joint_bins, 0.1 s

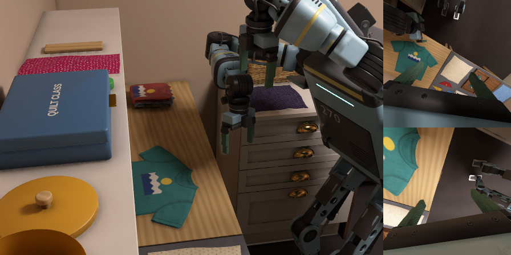R joints 123 42 -95 121 93 -79 -27, 426 -128 162, 5 13 -99, -96 -27 -9, 110. L joints 156 4 -91 51 122 -115 54, 497 45 503, 0 0 -100, 0 100 0, 110. Torso joints 417. Base. Camera 1121 940 990, -38 -77 -52, -90 44 -1

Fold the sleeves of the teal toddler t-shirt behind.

129 126 124 128 129 124 129 255 126 129 128 130 128 130 129 255 130 128 128 128
